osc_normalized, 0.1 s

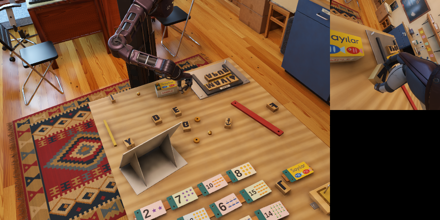R 338 -393 79, 22 -7 -97, 29 96 -1, 45, tips 13 9 105, 20 67 105, 5 67 105, -9 35 47, -19 35 43. Base. Camera 706 -1437 1005, -31 65 -70, 93 37 -7

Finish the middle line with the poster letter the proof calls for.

[0.032, 0.120, 0.001, 0.003, 0.001, 0.206, 0.24, 0.000, 0.000, 0.000, 0.000, 0.000, 0.000, 0.000, 0.000, 0.000, 0.000, 0.000, 0.000, 0.000, 0.000, 0.000, 0.000, 0.000, 0.000]
